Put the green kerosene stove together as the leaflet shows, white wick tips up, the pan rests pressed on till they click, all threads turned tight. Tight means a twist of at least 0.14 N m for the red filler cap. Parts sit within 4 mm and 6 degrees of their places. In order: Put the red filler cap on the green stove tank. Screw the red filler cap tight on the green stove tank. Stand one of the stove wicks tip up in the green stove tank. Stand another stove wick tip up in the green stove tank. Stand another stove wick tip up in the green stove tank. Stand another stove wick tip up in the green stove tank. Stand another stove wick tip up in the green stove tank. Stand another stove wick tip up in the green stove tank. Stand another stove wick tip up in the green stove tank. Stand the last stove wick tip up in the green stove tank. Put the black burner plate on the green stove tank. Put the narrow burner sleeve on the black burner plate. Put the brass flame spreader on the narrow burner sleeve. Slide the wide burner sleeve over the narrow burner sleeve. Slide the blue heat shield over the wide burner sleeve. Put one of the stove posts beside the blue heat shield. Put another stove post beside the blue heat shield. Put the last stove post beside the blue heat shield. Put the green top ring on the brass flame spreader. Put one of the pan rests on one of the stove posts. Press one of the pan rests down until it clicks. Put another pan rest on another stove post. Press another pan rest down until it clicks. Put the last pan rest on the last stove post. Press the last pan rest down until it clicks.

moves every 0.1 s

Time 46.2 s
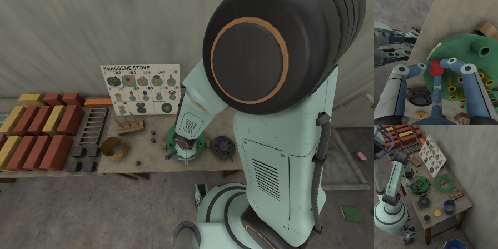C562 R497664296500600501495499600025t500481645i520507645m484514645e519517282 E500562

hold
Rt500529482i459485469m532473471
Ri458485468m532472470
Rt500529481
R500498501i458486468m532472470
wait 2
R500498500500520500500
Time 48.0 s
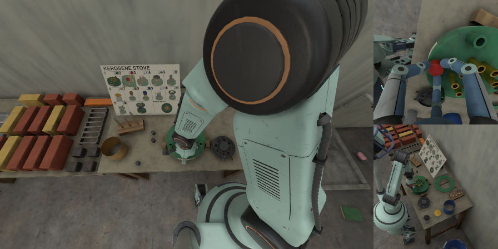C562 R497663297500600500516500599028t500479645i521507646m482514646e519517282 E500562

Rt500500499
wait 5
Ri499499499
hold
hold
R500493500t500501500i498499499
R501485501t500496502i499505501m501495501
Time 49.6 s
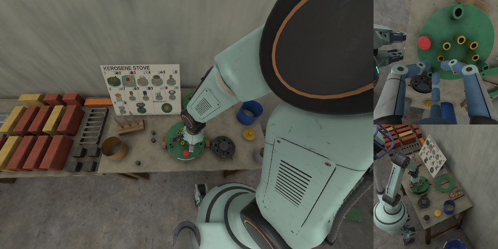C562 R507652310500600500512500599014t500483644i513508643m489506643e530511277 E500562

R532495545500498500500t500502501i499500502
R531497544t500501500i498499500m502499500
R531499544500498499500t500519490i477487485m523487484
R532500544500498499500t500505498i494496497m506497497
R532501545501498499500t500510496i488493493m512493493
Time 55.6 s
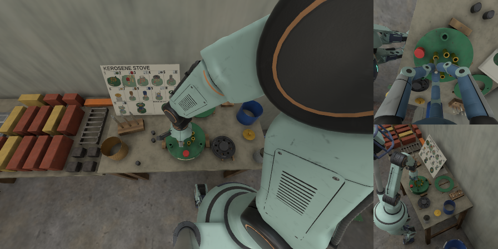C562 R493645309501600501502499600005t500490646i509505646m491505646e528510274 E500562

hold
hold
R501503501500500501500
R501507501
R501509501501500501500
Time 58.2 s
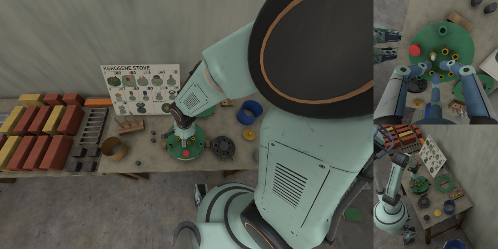C562 R496647314499600501502499600021t500481646i516509646m484509646e528512277 E500562

R528491537
R532497542
R533500542500500499500
R533502542
R533503542
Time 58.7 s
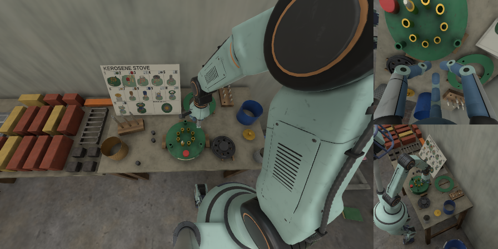C562 R514646336499600501502500600021t500481646i516509646m484509646e535514285 E500562

R533505542
R533506542
R534507543
R533507542500500499500
R533508542
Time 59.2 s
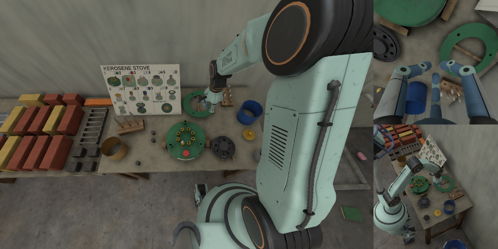C562 R532650359500600500502500600021t500481646i516509646m484509646e542523298 E500562

R532508542
R533509542
R533510542
R532511541
R532512541
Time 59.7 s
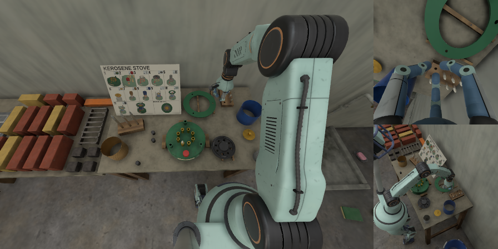C562 R550655382500600500502500600021t500481646i516509646m484509646e550537312 E500562

R530513539
R527513535
R520512525
R511510514
R505505506
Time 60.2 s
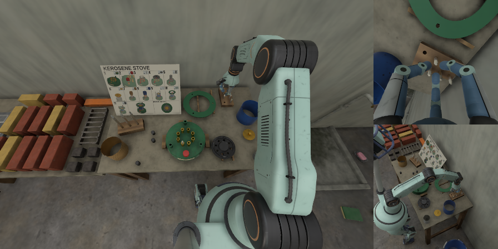C562 R561662395500600500502500600021t500481646i516509646m484509646e556552321 E500562

hold
hold
R499500500
hold
hold
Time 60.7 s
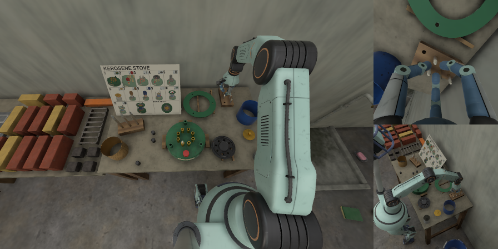C562 R561662396500600500502500600021t500481646i516509646m484509646e556553321 E500562

R500504500500499500500
R500508499
R499513499
R499515500t500504500i497498500m503498500
R500514501
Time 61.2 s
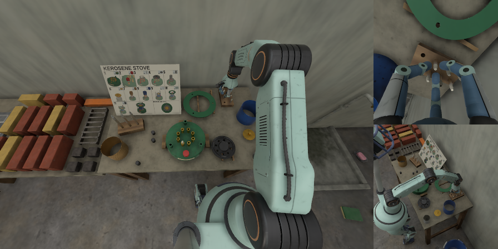C562 R561667396500600500501500600018t500483646i515508646m485509646e556556323 E500562

R500510500t500504500i497498500m503498500
Rt500504500i496498500m504498500
Rt500504500m504498500
R500500500t500504500i496498500m504498500
Rt500504500i496498500m504498500
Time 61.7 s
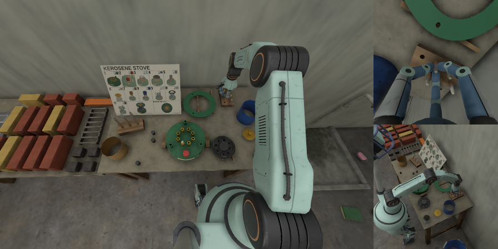C562 R561669395500600500501500600008t500489647i511506647m490506647e556557323 E500562

Rt500501500i499500500m501499500
Rt500504497i494497496m506496496
R500499500t500508495i489494493m511493492
R500493500t500510494i487493491m514492491
R500485500t500509495i488493492m513493492
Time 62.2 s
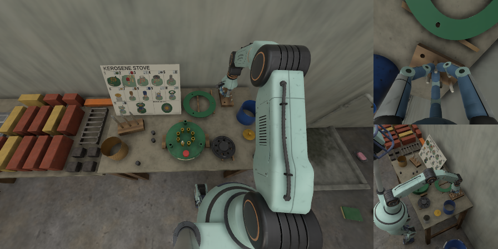C562 R561668395500600500501500600005t500490646i509505646m491505646e556556323 E500562

R497480496i488493493
R492477491
R482477480
R472480470
R466483463
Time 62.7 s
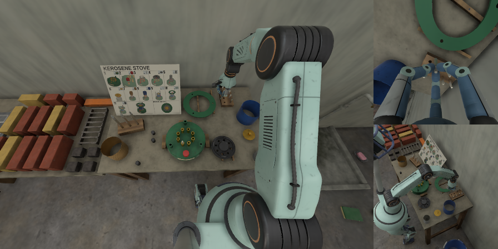C562 R554657388500600501501499600005t500490645i509505646m491505646e552543316 E500562

R464486460
R463487460499500500500
R464489461
R464490461
R463490459
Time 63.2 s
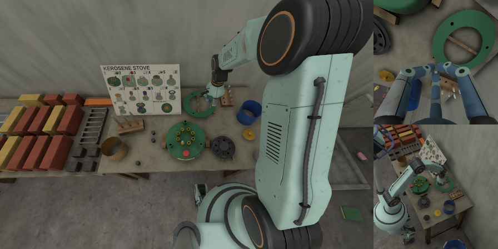C562 R532649364501600501501499600005t500490645i509505646m491505646e543527303 E500562

R464491460
R464492460
R464493461
R463493460
R463494460
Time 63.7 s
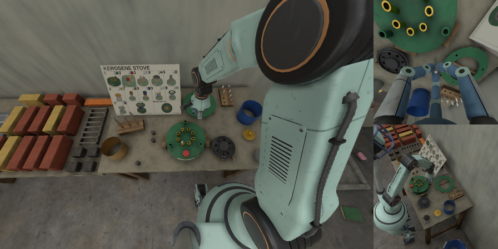C562 R512645342501600501501499600005t500490645i509505646m491505646e535517290 E500562

R463494459
R463495459
R464496460
R465498462
R467500465
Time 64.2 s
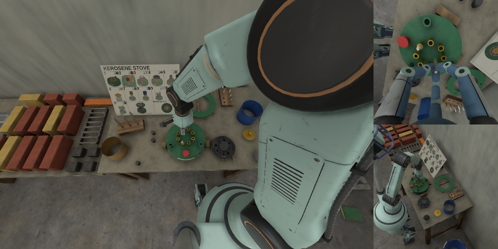C562 R493643321501600501501499600005t500490645i509505646m491505646e528512279 E500562

R476503475
R486505485
R494504493
hold
hold
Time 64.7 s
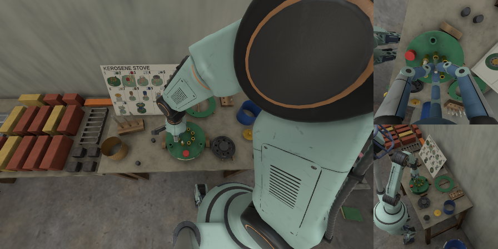C562 R487645315500600500501500600005t500490645i509505646m491505646e525513277 E500562

hold
R501503501500500501500
R501507501501500501500
R501509500
R500508500
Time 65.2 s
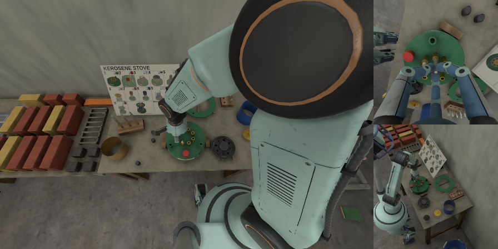C562 R487648315499600501501499600005t500490645i509505646m491505646e524513278 E500562

hold
R500501500
hold
hold
R500508500
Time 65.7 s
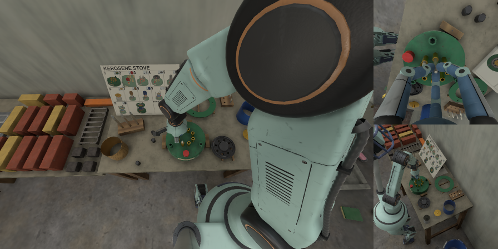C562 R487648315499600501501499600005t500490645i509505646m491505646e523514279 E500562

R500515500
R499518500
R500516500t500506497i491495495m509494495
R500511500t500502499i497498498m503498498
Rt500499500i501501500m499501500
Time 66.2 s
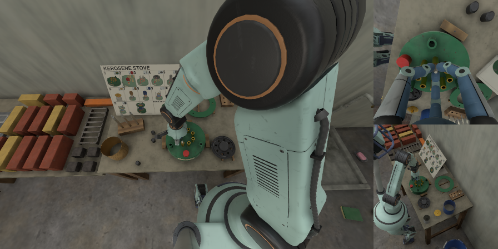C562 R487656315499600501501499600006t500489646i510505646m490505646e520518283 E500562

R500501500t500497500i503502500m497502500
Rt500495500i504503500m496503500
Rt500494500i505503500m495503500
Rt500495501i504503501
R500499500m497501501
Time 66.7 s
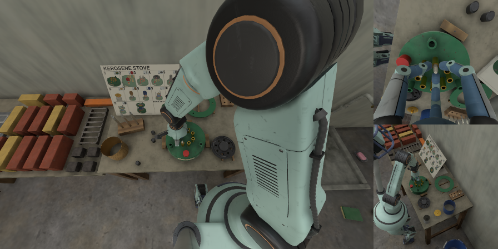C562 R487656315499600501501499600019t500482646i515509646m485509646e520518284 E500562

R500493500
R501485501
R506480505
R514479512500501500500
R525484522
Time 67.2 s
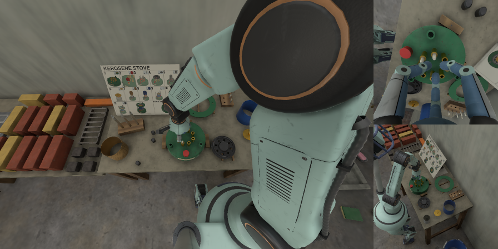C562 R491647319499600501502499600021t500482647i516509646m484509647e525514280 E500562

R536491531
R541497534500501500500
R542500536
R541502536500501499500
R541504536500501499500
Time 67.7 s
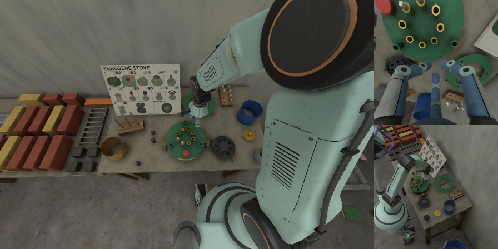C562 R511646335499600501503499600021t500482647i516509646m484509647e535515286 E500562

R541505536500501499500
R541506535500501499500
R541506535
R540507534500501499500
R541508535
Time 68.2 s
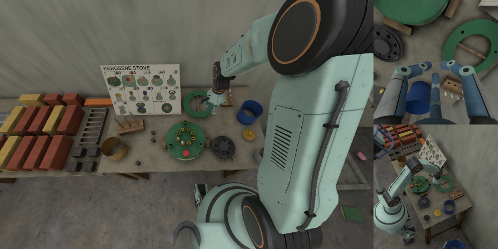C562 R536650356499600500505500600021t500482647i516509646m484509647e543522297 E500562

R541509535501501499500
R541509536501502499500
R540509535
R539510534
R539512534501501500500
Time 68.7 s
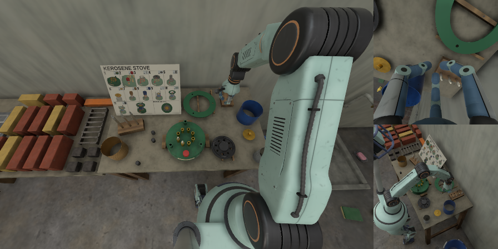C562 R558655375500600500507500600021t500482647i516509646m484509647e553533309 E500562

R538513533
R535514530500501499500
R524512521
R513510511
R506505505
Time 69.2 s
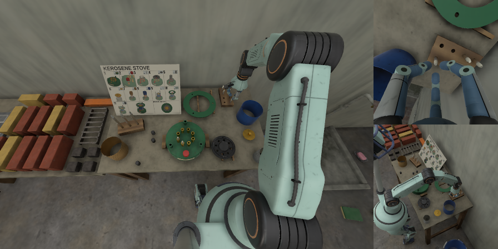C562 R571662387500600499509501600021t500482647i516509646m484509647e561546317 E500562

hold
hold
hold
R499504499
R499508499
R499513499
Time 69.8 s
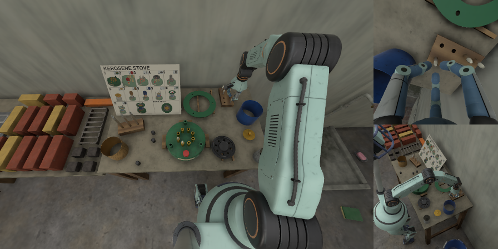C562 R571663387500600500509500600021t500482647i516509646m484509647e561548318 E500562

R499515500501501500500t500505500i496498500m505498500
R500513500
R500510500t500505500i496497500m505497500
Rt500505500i496497500m505497500
R500501500t500505500i496497500m505497500
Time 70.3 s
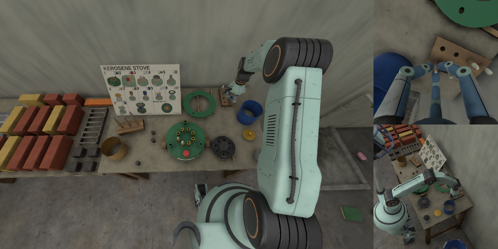C562 R571669387500600501509499600009t500488647i511507647m489506647e561551320 E500562

R500500500t500505500i496497500m505497500
Rt500502499i497498498m504498498
Rt500506496i492495495m509495494
Rt500510494i487493491m514492490
R500499500t500511494i486493491
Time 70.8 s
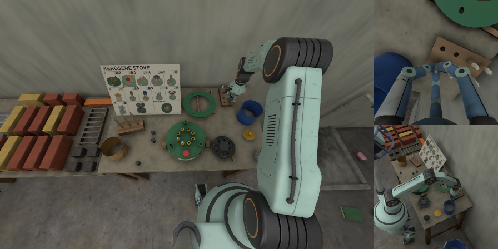C562 R571669387500600501509499600005t500490647i510505647m491505647e561551320 E500562

R500493500
R500486500i487493492
R498482498
R495481494
R486482484
